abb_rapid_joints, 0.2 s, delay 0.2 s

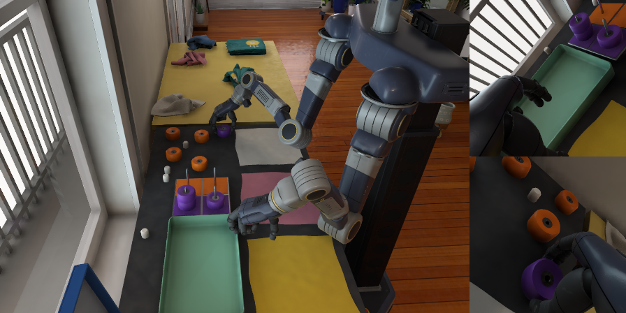R joints -36 36 89 104 -5 -83 -61, 454 -338 21, 0 0 -100, 100 0 0, 50, tips 15 14 124, 24 79 125, 6 78 125, -9 40 61, -21 40 55. L joints 42 25 -2 116 37 -115 -37, 398 339 153, 0 0 -100, -94 35 0, 75, tips 14 -2 124, 24 -91 126, 6 -92 125, -10 -40 66, -21 -39 60. Torso joints 555. Base. Camera 484 958 848, -5 -80 -60, -100 6 0
T_ROB_R: MoveAbsJ [-35.8,36.4,89.3,103.9,-5.1,-83.1,-60.6], vmax, fine, tool0;
T_ROB_R: g_MoveTo 49.8;
T_ROB_R: Set_thumb [15.2,13.8,124.2];
T_ROB_R: Set_index [23.6,79.2,125.5];
T_ROB_R: Set_middle [6.1,78.1,125.1];
T_ROB_R: Set_ring [-9.5,40.4,61.1];
T_ROB_R: Set_little [-20.7,39.6,55.4];
T_ROB_L: MoveAbsJ [42.4,24.8,-2.2,116.3,36.8,-115.2,-36.7], vmax, fine, tool0;
T_ROB_L: g_MoveTo 74.5;
T_ROB_L: Set_thumb [14.4,-1.9,124.2];
T_ROB_L: Set_index [23.8,-91.3,125.5];
T_ROB_L: Set_middle [6.3,-91.5,125.4];
T_ROB_L: Set_ring [-9.8,-40.1,66.2];
T_ROB_L: Set_little [-21.4,-38.8,59.6];
Set_torso [554.9];
Set_base [0.0,0.0,0.0];

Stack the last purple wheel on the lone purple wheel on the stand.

T_ROB_R: MoveAbsJ [-34.1,38.0,86.2,106.3,-7.0,-86.7,-59.8], vmax, fine, tool0;
T_ROB_R: g_MoveTo 35.3;
T_ROB_R: Set_thumb [16.0,31.5,121.4];
T_ROB_R: Set_index [22.6,69.7,124.4];
T_ROB_R: Set_middle [6.0,68.7,123.2];
T_ROB_R: Set_ring [-9.6,41.3,56.5];
T_ROB_R: Set_little [-21.1,40.6,52.1];
T_ROB_L: g_MoveTo 74.1;
T_ROB_L: Set_thumb [14.5,-1.5,124.2];
T_ROB_L: Set_index [23.8,-91.5,125.5];
T_ROB_L: Set_middle [6.2,-91.7,125.4];
T_ROB_L: Set_ring [-9.9,-40.1,65.9];
T_ROB_L: Set_little [-21.0,-39.3,59.2];
Set_base [-0.1,0.0,0.0];
